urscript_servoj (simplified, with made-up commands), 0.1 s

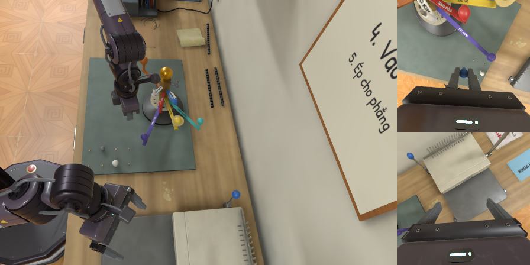R joints 20 7 -21 100 -1 -91 29, 596 -125 281, 48 -5 -88, -10 -99 0, 110. L joints 86 48 -112 97 -65 -6 -9, 460 240 174, 0 0 -100, 54 -84 0, 20. Torso joints 902. Base. Camera 672 -252 984, 3 52 -85, 96 22 16
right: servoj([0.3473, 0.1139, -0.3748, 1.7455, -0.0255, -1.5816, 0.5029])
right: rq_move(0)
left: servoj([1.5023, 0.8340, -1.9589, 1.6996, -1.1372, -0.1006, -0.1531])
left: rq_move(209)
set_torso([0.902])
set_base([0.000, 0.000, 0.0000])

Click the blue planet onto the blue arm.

left: servoj([1.5557, 0.8395, -1.9422, 1.5946, -1.1868, -0.0212, -0.2519])
left: rq_move(255)
set_base([0.000, 0.000, 0.0002])
